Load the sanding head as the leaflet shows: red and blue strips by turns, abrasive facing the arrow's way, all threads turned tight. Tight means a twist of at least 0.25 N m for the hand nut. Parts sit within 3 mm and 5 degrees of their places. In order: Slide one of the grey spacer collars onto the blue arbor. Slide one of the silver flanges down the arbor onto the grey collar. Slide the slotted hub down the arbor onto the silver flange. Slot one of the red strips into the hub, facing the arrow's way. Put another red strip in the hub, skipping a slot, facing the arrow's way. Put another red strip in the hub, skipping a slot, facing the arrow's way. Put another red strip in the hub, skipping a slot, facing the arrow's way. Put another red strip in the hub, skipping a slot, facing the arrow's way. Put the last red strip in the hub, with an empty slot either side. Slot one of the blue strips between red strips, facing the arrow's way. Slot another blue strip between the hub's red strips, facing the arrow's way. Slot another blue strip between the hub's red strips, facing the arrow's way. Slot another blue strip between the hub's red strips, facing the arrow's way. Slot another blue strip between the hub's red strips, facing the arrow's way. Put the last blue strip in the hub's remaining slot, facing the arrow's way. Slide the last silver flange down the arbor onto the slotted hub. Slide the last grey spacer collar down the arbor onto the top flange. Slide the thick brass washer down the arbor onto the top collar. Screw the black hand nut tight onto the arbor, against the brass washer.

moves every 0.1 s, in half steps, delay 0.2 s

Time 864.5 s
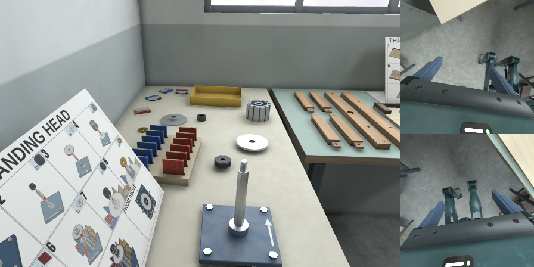C527 R691561393499600500563501578110e749519440 L601547274499600501563500578110e654498326

hold
B502500502
B507499506
B515498511
B523497517
B530496523
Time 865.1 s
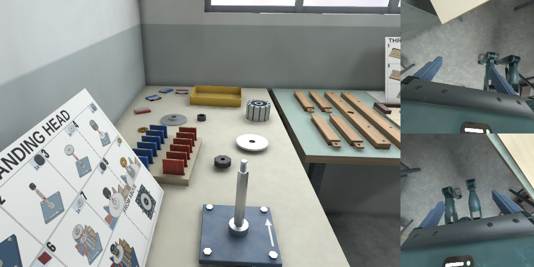C527 R689561394499600500562501578110e747519441 L600547273499600501562500579110e653498327

B536495529
B542494533
B548494538
B553494542
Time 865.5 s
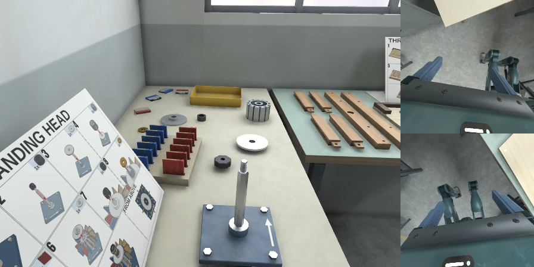C527 R671561401499600500555501584110e723519454 L593547273499600501554500584110e640498331

B558494545
B562493548
B565493551
B567493553
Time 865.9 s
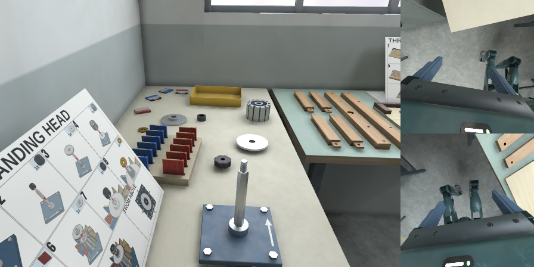C527 R641561409499600500543501590110e685519468 L582547272499600501542500591110e621498335

B568493554
B570493555
B570493556
B570493555
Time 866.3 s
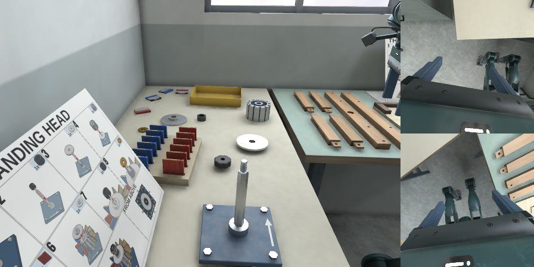C527 R610561413499600500529501596110e651519477 L571547268499600500529500596110e603498337

B568493553
B566493552
B563493550
B559493547
